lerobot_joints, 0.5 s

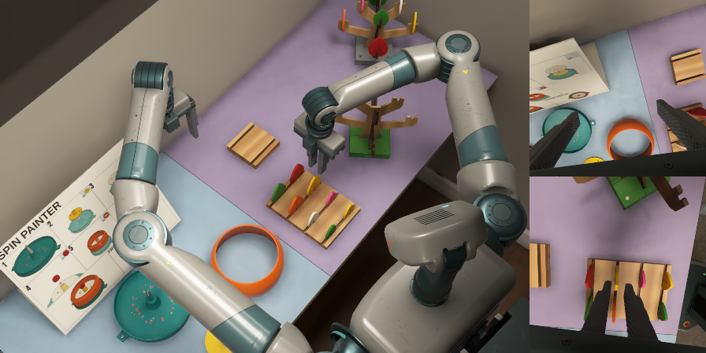R joints 94 44 -97 117 90 -85 -21, 548 -200 137, -1 -1 -100, -100 -7 1, 22. L joints 101 15 -82 62 -87 103 -132, 749 102 306, 0 0 -100, 0 -100 0, 128. Torso joints 677. Camera -81 495 1636, 40 -33 -86, -67 -75 -3
{"right_j1.pos": 94.1, "right_j2.pos": 44.0, "right_j3.pos": -96.9, "right_j4.pos": 117.1, "right_j5.pos": 90.1, "right_j6.pos": -85.1, "right_j7.pos": -21.3, "right_grip.pos": 17, "left_j1.pos": 100.5, "left_j2.pos": 14.9, "left_j3.pos": -82.4, "left_j4.pos": 61.9, "left_j5.pos": -86.6, "left_j6.pos": 103.4, "left_j7.pos": -132.0, "left_grip.pos": 100, "t1.pos": 676.6}

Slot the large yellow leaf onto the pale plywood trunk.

{"right_j1.pos": 91.3, "right_j2.pos": 43.3, "right_j3.pos": -97.8, "right_j4.pos": 117.1, "right_j5.pos": 86.9, "right_j6.pos": -83.0, "right_j7.pos": -24.1, "right_grip.pos": 17, "left_j1.pos": 100.5, "left_j2.pos": 14.9, "left_j3.pos": -82.4, "left_j4.pos": 61.8, "left_j5.pos": -86.5, "left_j6.pos": 103.4, "left_j7.pos": -132.0, "left_grip.pos": 100, "t1.pos": 676.6}
